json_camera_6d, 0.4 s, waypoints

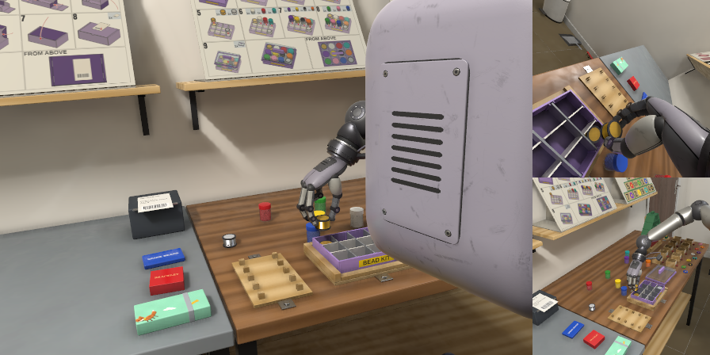R 106 76 791, 7 96 26, -95 14 -26, 24, tips 13 20 104, 20 57 106, 6 56 105, -8 36 47. Base. Camera 367, -7 -96 -26
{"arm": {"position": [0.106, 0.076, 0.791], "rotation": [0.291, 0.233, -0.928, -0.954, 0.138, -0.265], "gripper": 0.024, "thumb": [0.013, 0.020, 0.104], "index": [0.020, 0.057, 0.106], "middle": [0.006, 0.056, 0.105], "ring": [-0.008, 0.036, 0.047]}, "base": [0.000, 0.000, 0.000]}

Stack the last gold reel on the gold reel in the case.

{"arm": {"position": [0.113, 0.089, 0.789], "rotation": [0.293, 0.227, -0.929, -0.954, 0.140, -0.266], "gripper": 0.009, "thumb": [0.013, 0.029, 0.103], "index": [0.020, 0.052, 0.104], "middle": [0.005, 0.051, 0.104], "ring": [-0.008, 0.036, 0.047]}, "base": [0.000, 0.000, 0.000]}
